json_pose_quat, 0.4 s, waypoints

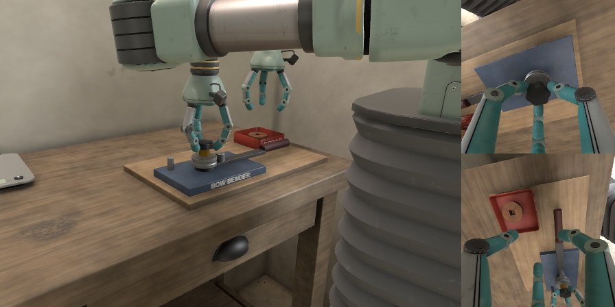R 554 -176 147, 1 1 -100, -68 74 0, 74, tips 0 -45 146, 39 23 147, -39 23 147. L 534 75 95, 0 0 -100, -6 100 0, 36, tips 0 26 147, 22 -14 147, -23 -12 147. Base. Camera -10 635 331, 61 -73 -32, -76 -65 3
{"right": {"position": [0.554, -0.176, 0.147], "rotation": [0.007, -0.363, 0.932, 0.001], "gripper": 0.074, "thumb": [0.000, -0.045, 0.146], "index": [0.039, 0.023, 0.147], "middle": [-0.039, 0.023, 0.147]}, "left": {"position": [0.534, 0.075, 0.095], "rotation": [0.001, 0.030, -1.000, -0.001], "gripper": 0.036, "thumb": [0.000, 0.026, 0.147], "index": [0.022, -0.014, 0.147], "middle": [-0.023, -0.012, 0.147]}, "base": [0.000, 0.000, 0.000]}

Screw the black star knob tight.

{"right": {"position": [0.555, -0.176, 0.147], "gripper": 0.073, "index": [0.038, 0.022, 0.146], "middle": [-0.039, 0.022, 0.146]}, "left": {"position": [0.535, 0.075, 0.095], "rotation": [0.000, -0.347, -0.938, 0.001], "gripper": 0.017, "thumb": [0.000, -0.004, 0.129], "index": [-0.015, 0.009, 0.117], "middle": [0.015, 0.008, 0.118]}}
